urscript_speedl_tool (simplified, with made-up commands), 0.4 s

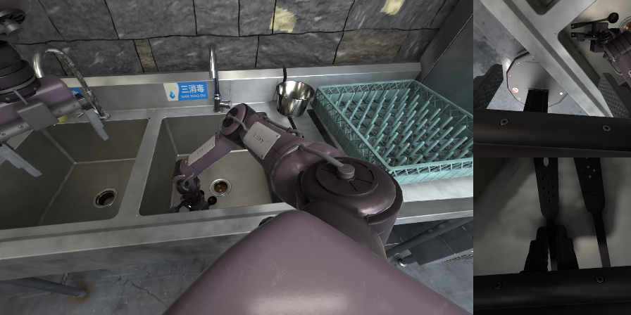R -166 791 358, 3 99 -15, -83 11 54, 9. L -316 259 251, 0 100 0, 63 0 78, 110. Camera 810, 0 74 67, 100 0 0

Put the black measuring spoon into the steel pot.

right: speedl(in_tool([0.004, -0.002, -0.030, 0.00, 0.00, 0.00]), a=5)
right: rq_move(255)
left: speedl(in_tool([0.000, 0.000, 0.000, 0.00, 0.00, 0.00]), a=5)
left: rq_move(0)
